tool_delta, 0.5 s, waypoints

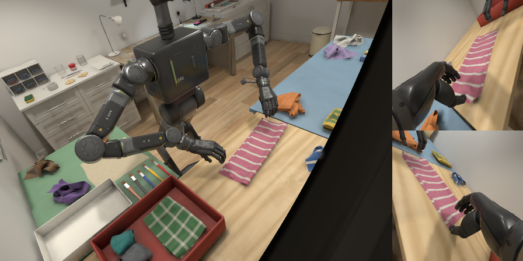R -40 745 680, 32 95 -4, 94 -33 -10, 45, tips 14 17 124, 21 77 125, 4 78 125, -13 78 121, -28 80 109. L 242 751 960, 2 94 -34, -3 34 94, 46, tips 15 -16 124, 21 -77 126, 4 -77 125, -13 -78 122, -27 -79 109. Base. Camera 1619, -11 64 76, 99 17 0

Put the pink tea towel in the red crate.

R500500500500500500501t500500500i500500500m500500500r500500500l500500500 L500500501500500500501t500500500i500500500m500500500r500500500l500500500 B500500501
